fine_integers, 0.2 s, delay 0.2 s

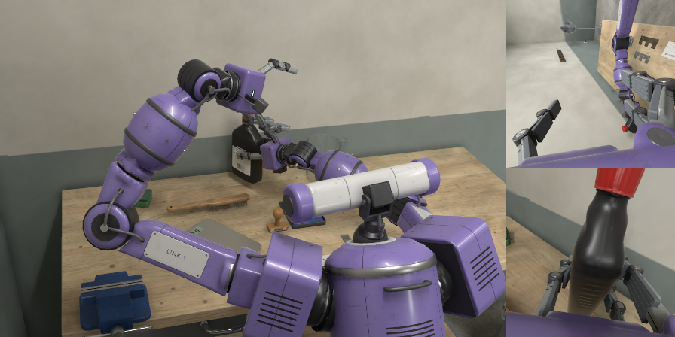R 908 42 1025, 82 46 -35, 49 -87 0, 55. L 431 97 1435, 35 -86 -37, -23 31 -92, 114. Camera -751 514 1991, 82 -24 -51, -26 -96 4
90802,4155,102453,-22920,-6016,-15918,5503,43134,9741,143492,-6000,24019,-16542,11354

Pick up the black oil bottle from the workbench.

85919,1888,108480,-22359,-7285,-16024,4921,47193,4393,141872,-544,25077,-12914,6560
